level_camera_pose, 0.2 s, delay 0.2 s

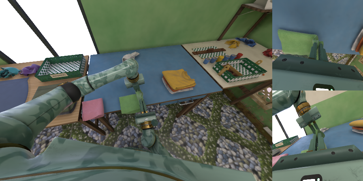R 35 484 265, -18 -23 96, 97 10 20, 4. L 8 500 367, 19 98 8, 96 -20 20, 8. Base. Head 9 54. Camera 1370, 0 81 58, 100 0 0
R509621316482477596597510520004 L502625342519598508596480520008 B500500500 E500500

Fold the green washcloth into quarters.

R502621315475476594596480521000 L497625341523597508595476519007
